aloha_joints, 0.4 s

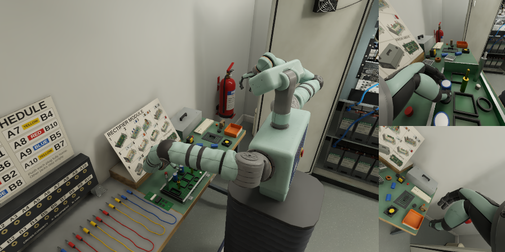R joints 134 134 -99 137 -121 103 -172, 296 -408 371, 0 0 -100, 98 -18 0, 39, tips 13 14 105, 20 64 106, 5 65 105. L joints 92 28 -138 63 16 65 88, 462 53 58, -61 -35 -71, -50 86 0, 19, tips 13 -24 104, 20 -55 106, 5 -55 105. Torso joints 322. Base. Camera -121 825 995, 46 -69 -57, -85 -53 -4
[1.613, 0.496, -2.415, 1.099, 0.286, 1.132, 1.535, 0.24, 0.013, -0.024, 0.104, 0.020, -0.055, 0.106, 0.005, -0.055, 0.105, 2.340, 2.333, -1.737, 2.398, -2.110, 1.792, -3.003, 0.48, 0.013, 0.014, 0.105, 0.020, 0.064, 0.106, 0.005, 0.065, 0.105, 0.322, 0.000, 0.000, 0.000]

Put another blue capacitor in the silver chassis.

[1.570, 0.520, -2.357, 1.084, 0.243, 1.136, 1.523, 0.04, 0.014, -0.032, 0.102, 0.019, -0.051, 0.105, 0.006, -0.052, 0.104, 2.341, 2.331, -1.732, 2.395, -2.109, 1.798, -3.006, 0.48, 0.013, 0.013, 0.105, 0.020, 0.064, 0.106, 0.005, 0.064, 0.105, 0.321, 0.000, 0.000, 0.000]
